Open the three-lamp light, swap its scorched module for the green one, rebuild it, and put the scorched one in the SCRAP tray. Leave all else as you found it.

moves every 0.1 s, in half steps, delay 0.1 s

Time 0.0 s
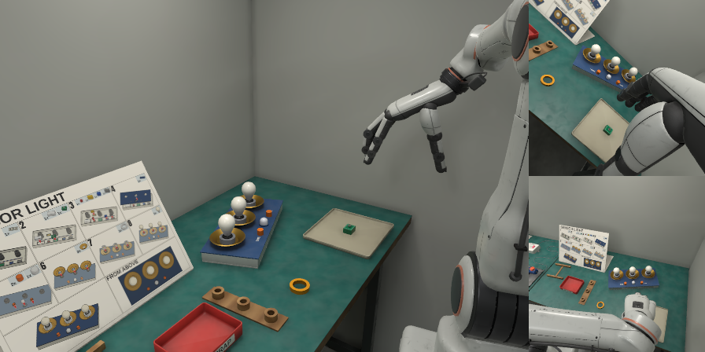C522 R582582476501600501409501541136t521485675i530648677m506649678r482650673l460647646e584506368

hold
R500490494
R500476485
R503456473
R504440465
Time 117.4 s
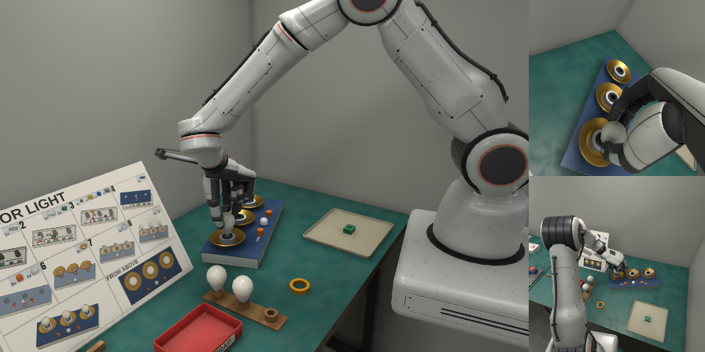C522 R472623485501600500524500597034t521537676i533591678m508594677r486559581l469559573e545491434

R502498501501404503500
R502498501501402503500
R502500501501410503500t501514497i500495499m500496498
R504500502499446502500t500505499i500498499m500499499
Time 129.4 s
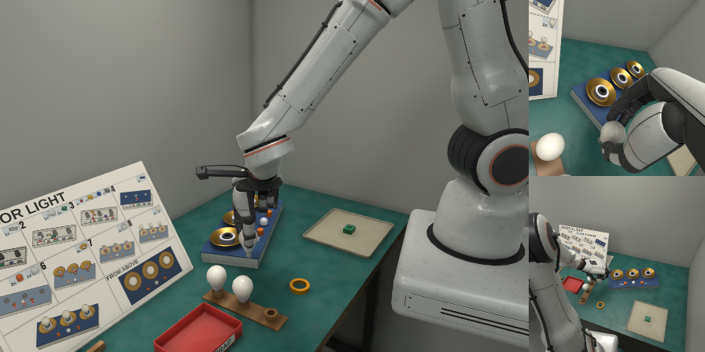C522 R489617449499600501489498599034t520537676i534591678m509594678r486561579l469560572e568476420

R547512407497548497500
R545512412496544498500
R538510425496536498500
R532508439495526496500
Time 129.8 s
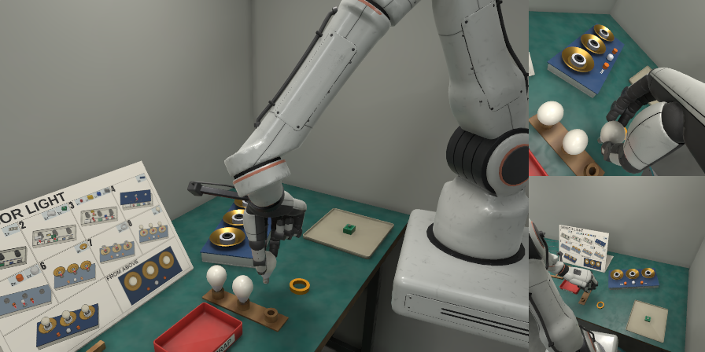C522 R499619429499600502526499596034t520537676i534591678m509594678r486561579l469560572e564479412

R523506455494516498500
R517504468496510498500
R511502485498506499500
Rt502513497i499494498m500492497
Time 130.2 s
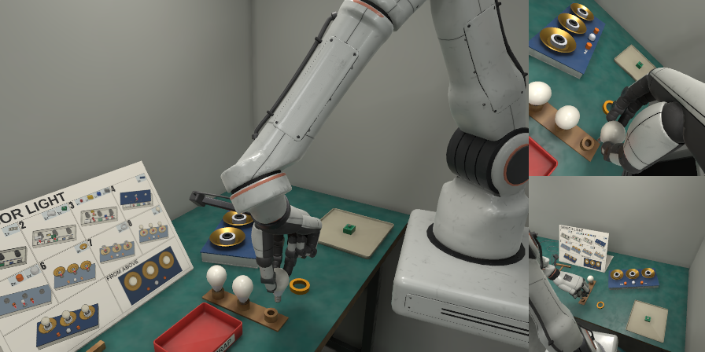C522 R504621418500600501540499592034t520537676i534591678m509594678r486561579l469560572e562480408

Rt502511497i499495498m500493497
Rt502511498m500494498
R500498500498500499500t501511498i499495499
hold
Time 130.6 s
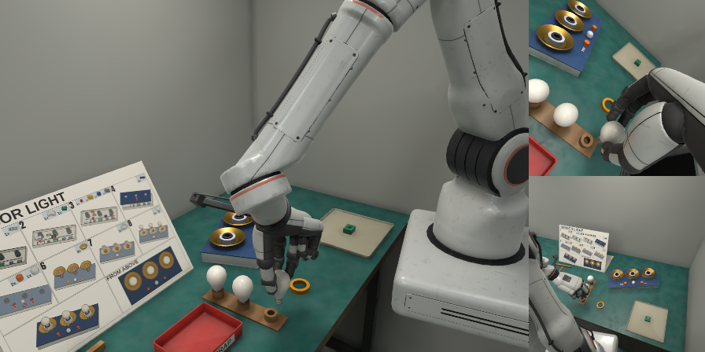C522 R505621418500600500541500591035t521536676i534591677m509594677r486561579l469560572e562480408

R497502503
R488510508
R484520508
R484526507
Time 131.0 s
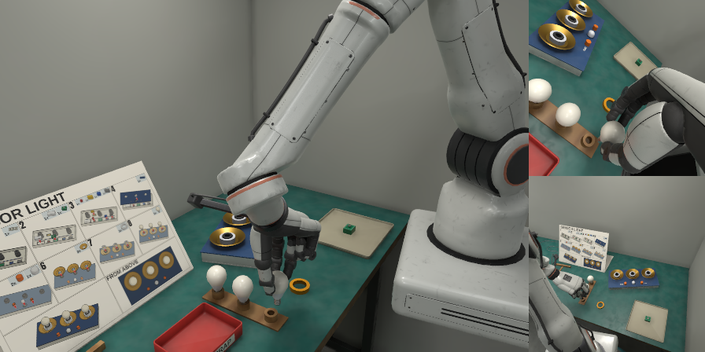C522 R503622418500600500541500591035t522537676i534591678m509594677r486561579l469560572e560481408

R489528506
R496528505
R501526503t500513497i499494498m500493498
R502522501t500511498i499495499m500494498
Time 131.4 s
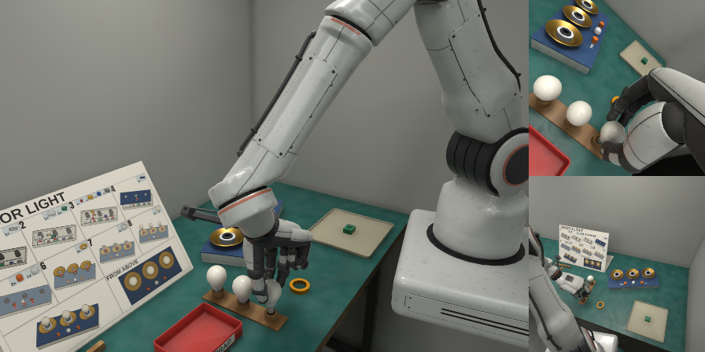C522 R500629419501600500541500591035t522537676i534591678m509594677r486561579l469560572e554485407

R504514502t500512498
Rt500511498
hold
R502500501t500511497
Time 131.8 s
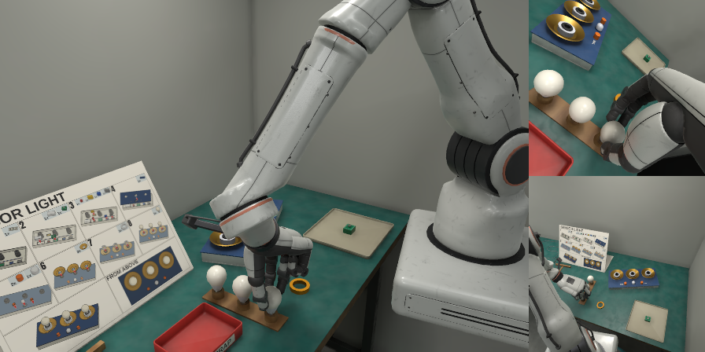C522 R500632419500600500541500591035t521537677i534591678m509594677r486561579l468560572e553486406

Rt500512497
Rt500506499i499497499m500497499
Rt500500501i500499500m500499500
Rt500499500i500501500m500501500
Rt500499500i500502500m500502500
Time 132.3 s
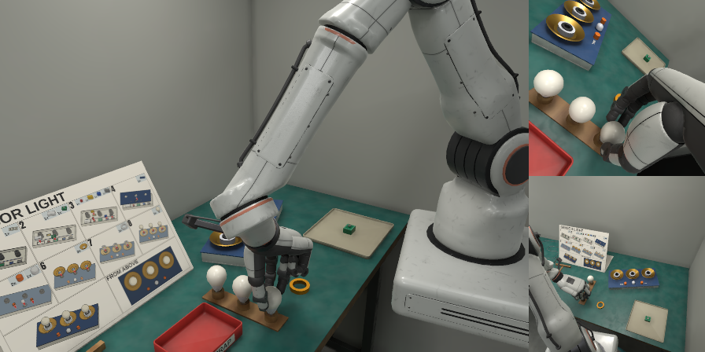C522 R500632419500600500541500591037t521535677i534591678m509594678r486561579l468560572e552486406

Rt500498500i500503500m500503500
Rt500497500i500503500m500503500
Rt500492500i500511500m500508500r500498505l501498504
Rt500495500l500499505
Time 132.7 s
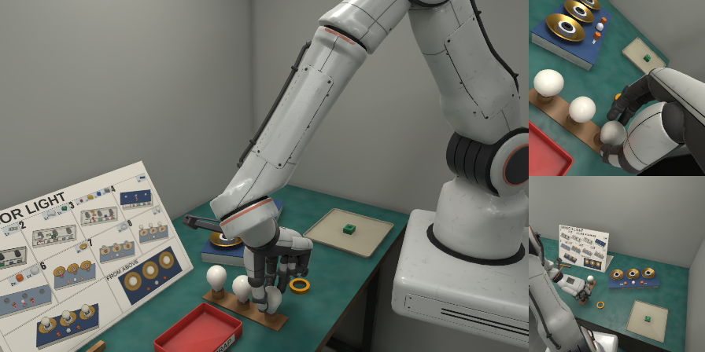C522 R500632419500600500541500591043t521532677i534595678m509598678r486561579l469560572e552486406

Rr500497509l500498504
Rr500499506l501498507
Rr500501505l501499505
R501498503r500500503
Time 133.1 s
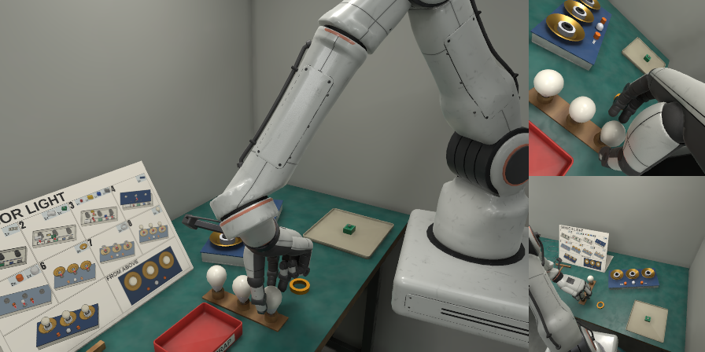C522 R500632419500600500541500591055t521528677i534604678m509604678r486558589l469557580e552486406

Rr500500503l500500502
hold
Rr500499502
Rl501499501
